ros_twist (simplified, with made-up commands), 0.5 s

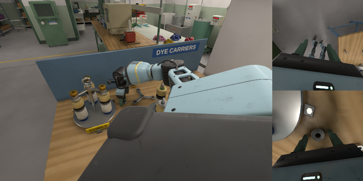R 455 -597 16, 0 1 -100, 28 -96 -1, 69. L 398 253 317, 0 1 -100, 31 -95 -1, 64. Base. Head -66 38. Camera 123 -79 577, 32 -72 -61, -91 -41 0

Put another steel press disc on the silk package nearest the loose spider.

right_twist: {linear: {x: 0.001, y: -0.001, z: -0.001}, angular: {x: 0.01, y: -0.01, z: 0.00}}
right_gripper: {position: 0.007}
left_twist: {linear: {x: 0.000, y: 0.000, z: 0.000}, angular: {x: 0.00, y: 0.00, z: 0.00}}
left_gripper: {position: 0.064}
cmd_vel: {linear: {x: 0.000, y: 0.000}, angular: {z: 0.000}}
head: {pan: 0.00, tilt: 0.00}
